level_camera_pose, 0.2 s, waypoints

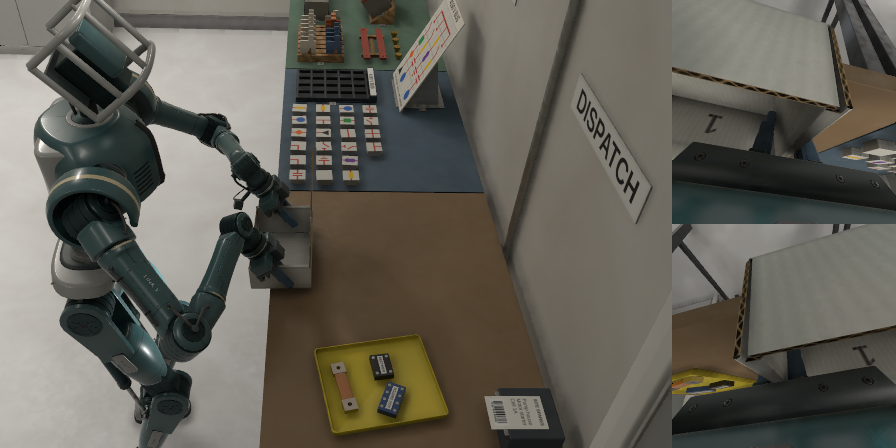R -77 1193 1159, 56 83 1, -1 -1 100, 9. L -76 1181 1377, 57 82 -1, -1 1 100, 23. Base. Camera 2125, 2 66 75, 100 -3 0
R481798540556583501499499600009 L481795594557582499499501600023 B500500500

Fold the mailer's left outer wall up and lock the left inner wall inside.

R481798540557582501499499600000 L481795594557582501499500600013
